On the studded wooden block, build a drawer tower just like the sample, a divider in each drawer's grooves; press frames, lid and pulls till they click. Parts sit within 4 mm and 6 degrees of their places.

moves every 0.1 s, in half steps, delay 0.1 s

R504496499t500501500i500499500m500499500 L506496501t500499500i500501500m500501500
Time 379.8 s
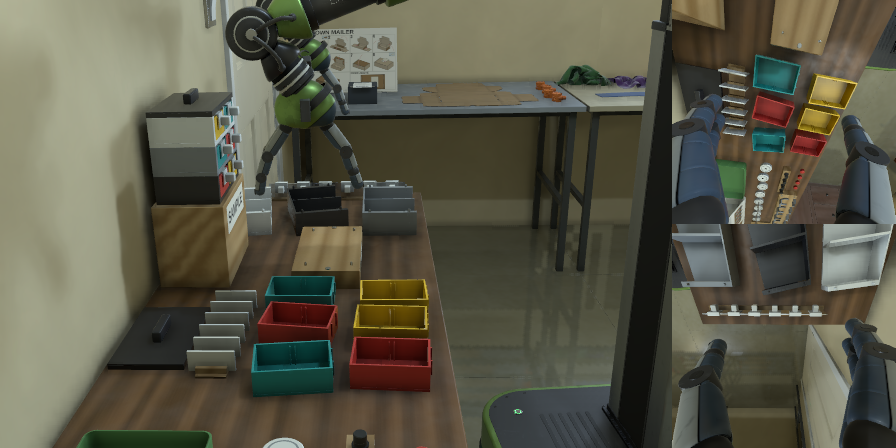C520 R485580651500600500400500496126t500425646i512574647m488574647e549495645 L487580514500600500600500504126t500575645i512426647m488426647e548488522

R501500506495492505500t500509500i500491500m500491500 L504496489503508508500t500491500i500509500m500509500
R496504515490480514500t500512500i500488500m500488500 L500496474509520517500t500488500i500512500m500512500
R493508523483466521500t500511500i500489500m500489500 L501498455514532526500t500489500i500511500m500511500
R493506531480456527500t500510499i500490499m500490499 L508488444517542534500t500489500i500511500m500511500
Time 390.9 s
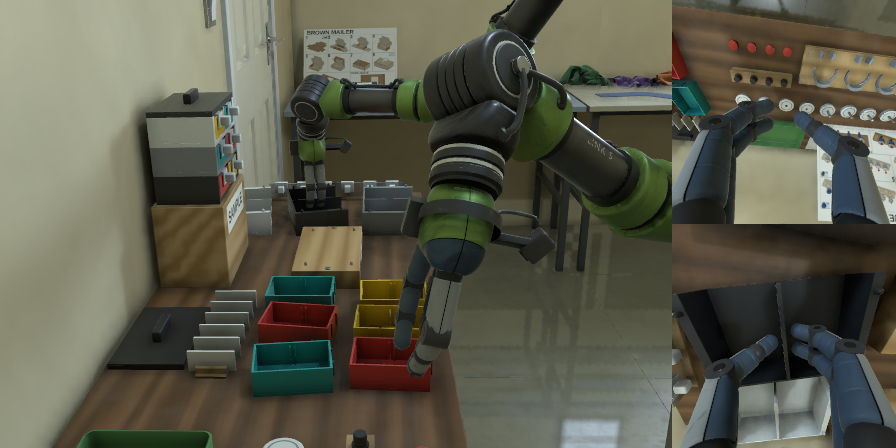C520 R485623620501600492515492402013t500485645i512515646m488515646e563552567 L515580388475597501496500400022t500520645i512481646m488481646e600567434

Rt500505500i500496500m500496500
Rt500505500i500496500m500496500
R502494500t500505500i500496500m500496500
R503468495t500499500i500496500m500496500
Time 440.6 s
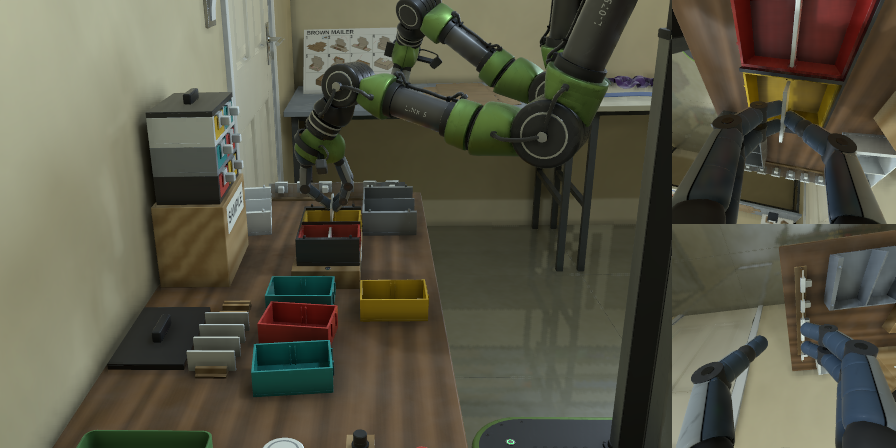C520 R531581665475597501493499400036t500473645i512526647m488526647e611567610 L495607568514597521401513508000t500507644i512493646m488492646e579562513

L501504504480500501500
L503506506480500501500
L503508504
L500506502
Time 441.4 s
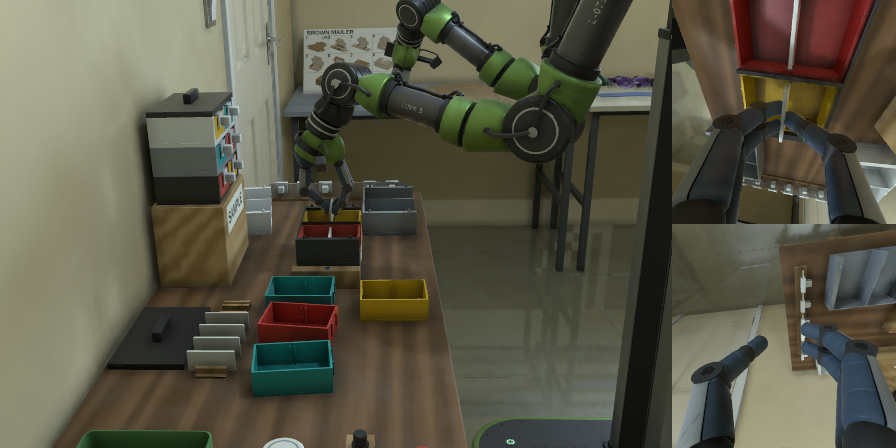C520 R531581665475597501493499400036t500473645i512526647m488526647e611567610 L495609569514598511401514506000t500507644i512492646m488492646e577561516

L504504499
hold
hold
hold
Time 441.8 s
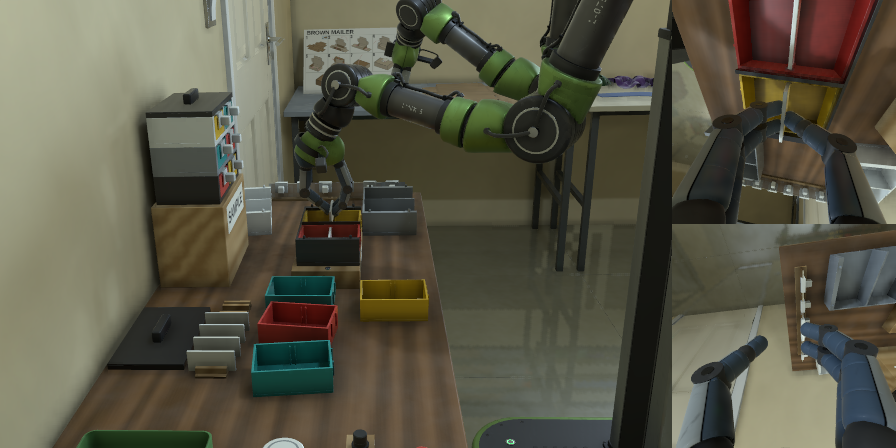C520 R531581665475597501493499400036t500473645i512526647m488526647e611567610 L495610569514598511401513506000t500507644i512493646m488492646e577561516

hold
Lt500475485i500524486m500524486
hold
L502500498
L502508498
L502518498
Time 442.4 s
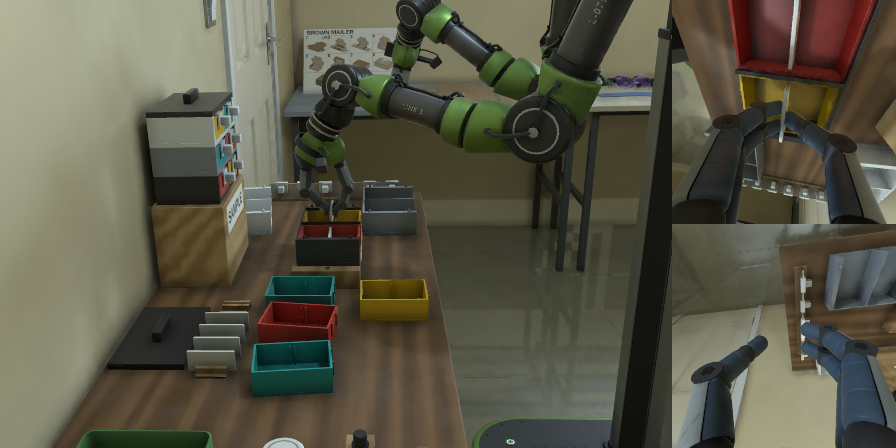C520 R531581665475597501493499400036t500473645i512526647m488526647e611567610 L495610569514598511401513506000t500507644i512493646m488493646e577561516

L502526498
L502528500
L502526500
L502524500
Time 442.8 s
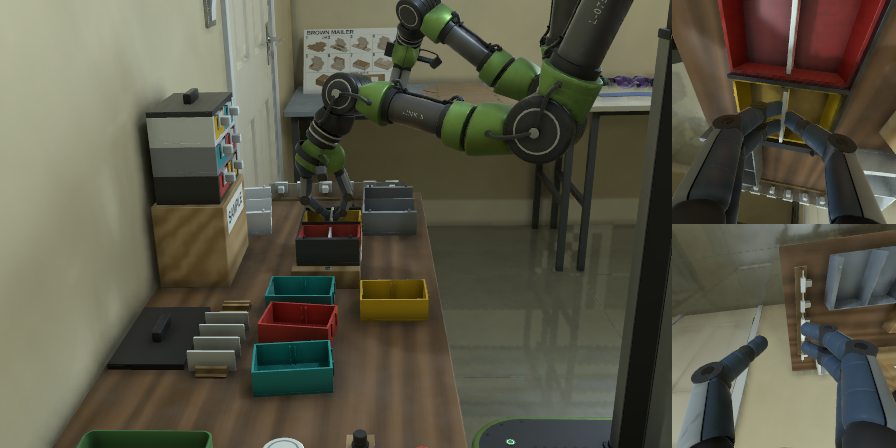C520 R531581665475597501493499400036t500473645i512526647m488526647e611567610 L495614569514598511401514506000t500507644i512493646m488493646e578562516

hold
L502508498
hold
hold
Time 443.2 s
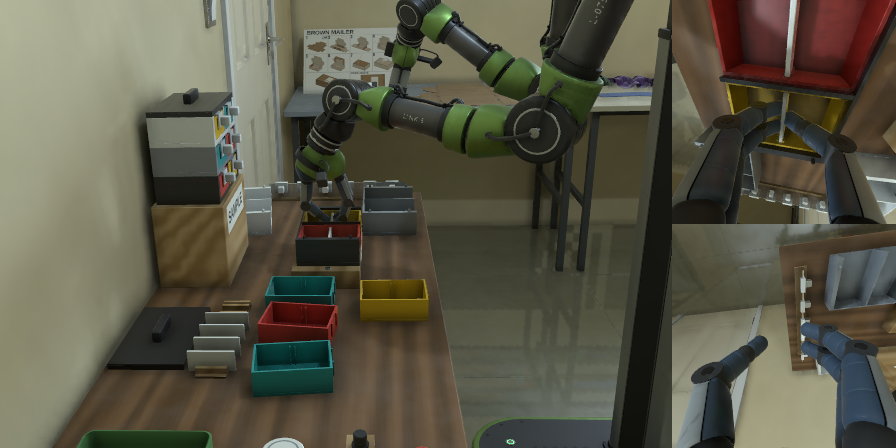C520 R531581665475597501493499400036t500473645i512526647m488526647e611567610 L495616569514598511401513506000t500507644i512493645m488493646e578562516

R482520491503502495500 Lt500481490i500519490m500519490
R460542480505502491500 L502500498t500493497i500507497m500507497
R436568467508500485500 Lt500501500i500499500m500499500
R421584462509500482500 Lt500502500i500498500m500498500
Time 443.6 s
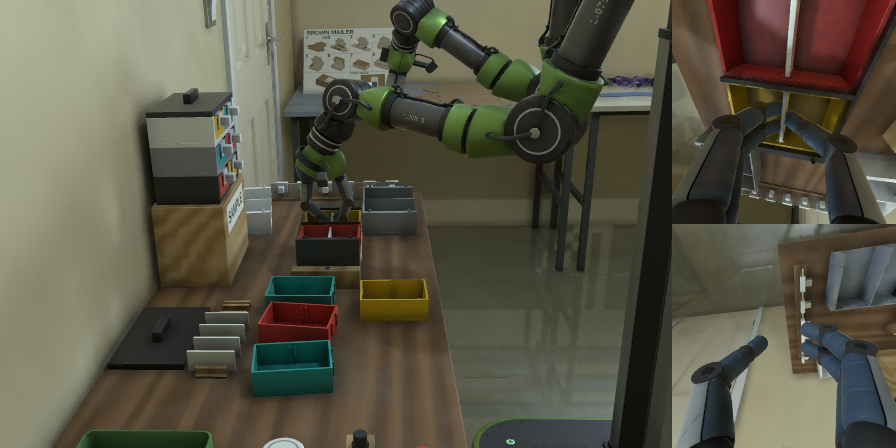C520 R528585664478598503492501400036t500473645i512526647m488526647e610567610 L495616569514598511401513506000t500508644i512492646m488492646e578562516

R410596457511500480500 L502500498t500503500i500497500m500497500
R408600456511500480500 L502492498t500504500i500496500m500496500
R412604455511498478500 L502466498t500510500i500492500m500492500
R421604460511498480500 L503436495500498500500t500508501
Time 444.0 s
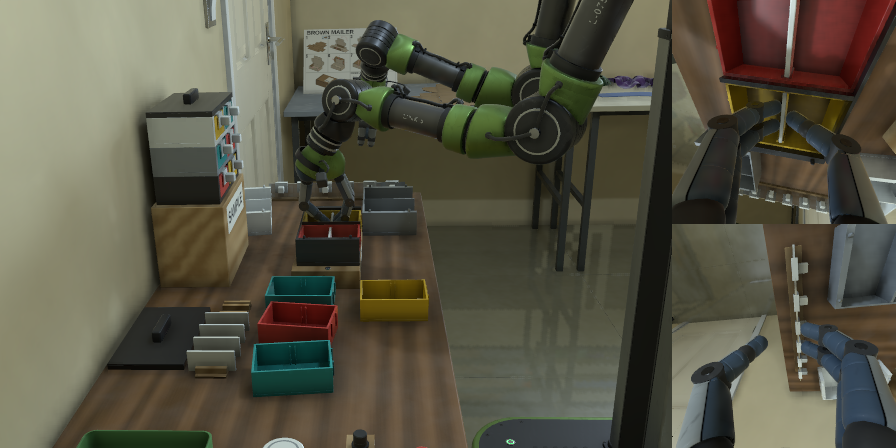C520 R514600658489599508492507401036t500473645i512526647m488526647e601566612 L495616569514598511401513506007t500512644i512488646m488488646e578562516

R438600467509500482500 L508416472500486502500t500506501
R458588476508500485500 L514410445502472502500i500497501m500497501
R477560485 L521424412503460504500
L526442391503452504500
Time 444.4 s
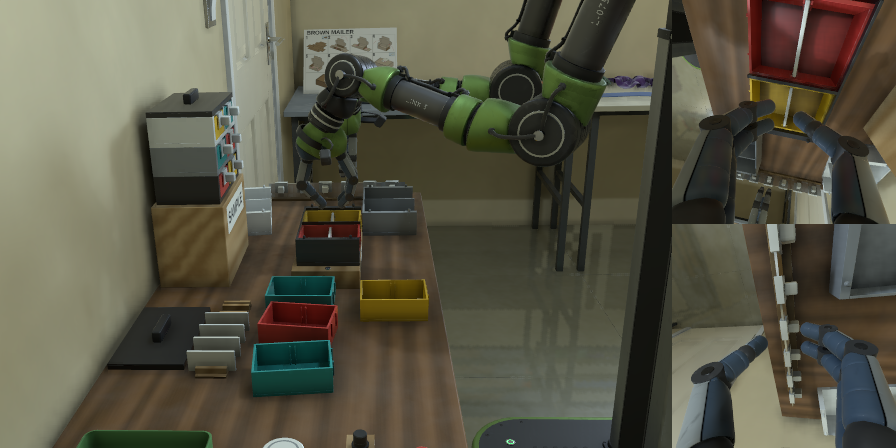C520 R504616653500599513494513401036t500473645i512526647m488526647e590564613 L496604564512598513401512498021t500519645i512482646m488482646e579562514

L529458376503450504500
L530466370503450504500
L530470368503450504500
L530472368503450504500
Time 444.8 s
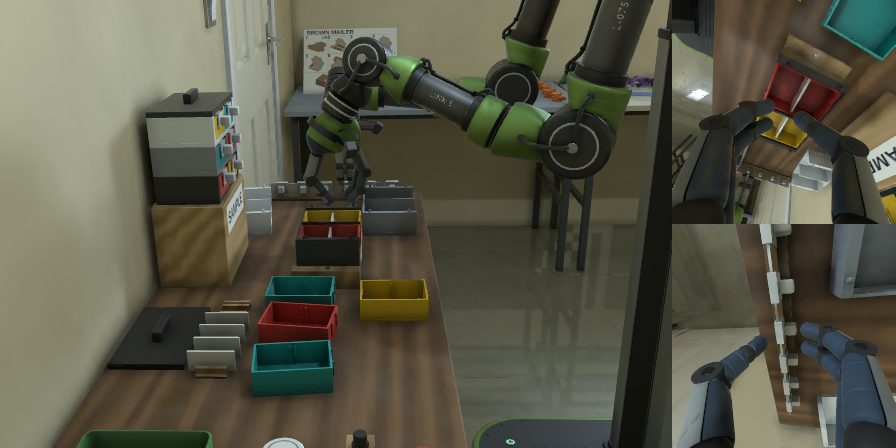C520 R504619653501599514494514401036t500473645i512526647m488526647e587564613 L500596545505598518405510472021t500519645i512481647m488481647e587565507

L530472368501448504500
L530472368501448504500
L530472368499450506500
L530472368499450506500
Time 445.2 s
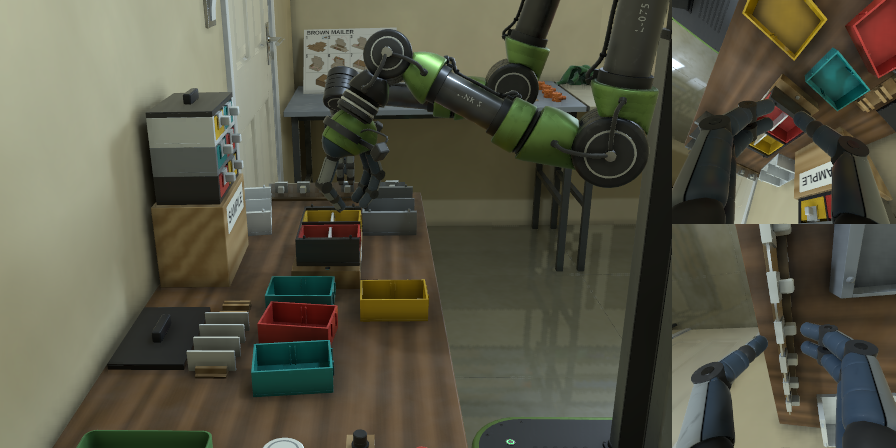C520 R504619653501599513494513401036t500473645i512526647m488526647e587564613 L504592525498598520416509447021t500519645i512481647m488481647e597567502

L532472369499450506500
L532472369499450504500
L530472370499450504500
L530472370497450505500
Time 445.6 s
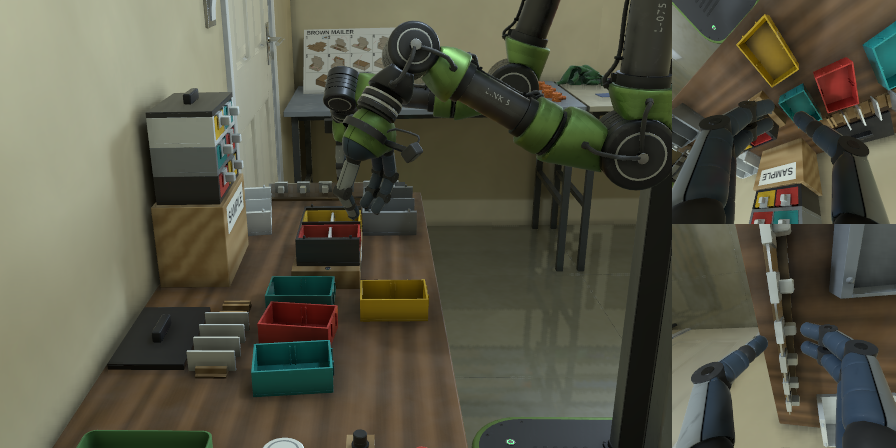C520 R504619653501599513494513401036t500473645i512526647m488526647e587564613 L508588504489598518433507426021t500519645i512481647m488481647e604567499

L528472370497450505500
L530472370497450505500
L530472368497448505500
L530472370497448505500
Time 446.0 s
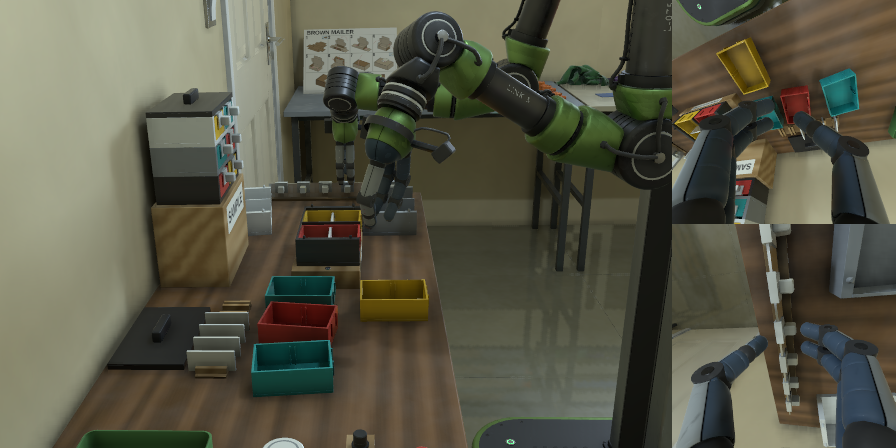C520 R504619653501599513494513401036t500473645i512526647m488526647e587564613 L513583481482597513459504409021t500519645i512481647m488481647e607567500

L530472370497450505500
L529476374495450505500
L525492389495456505500
L520508410494462503500
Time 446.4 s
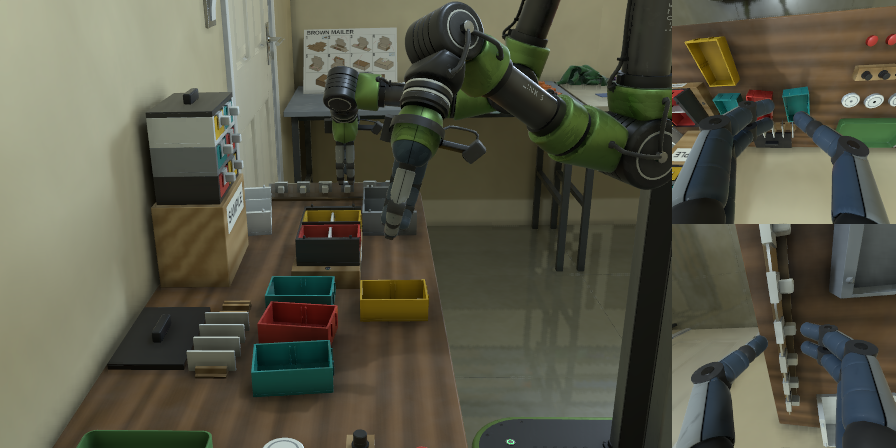C520 R504619653501599513494514401036t500473645i512526647m488526647e587564613 L517579463477597507482503402022t500519645i512481647m488481647e605567500

L513512441496474501500
hold
L504504487498494500500
hold
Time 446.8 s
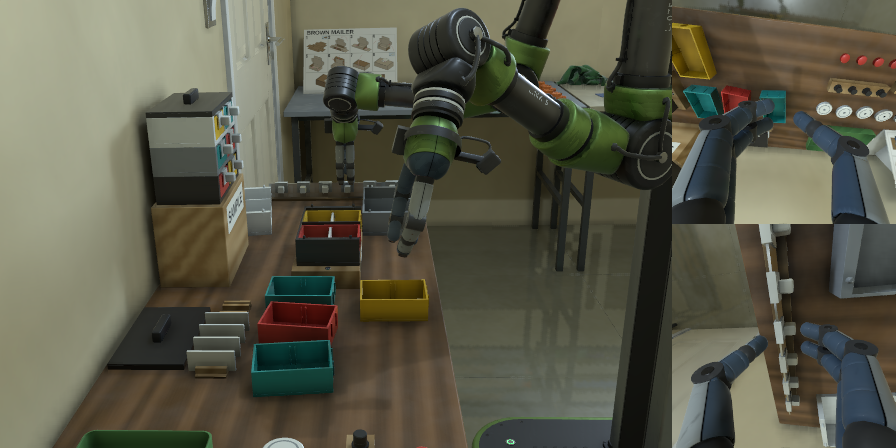C520 R504619653501599514494514401036t500473645i512526647m488526647e587564613 L519581454476597502495501400022t500519645i512481647m488481647e604567499

L502500500
hold
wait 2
R502510502
R503520504
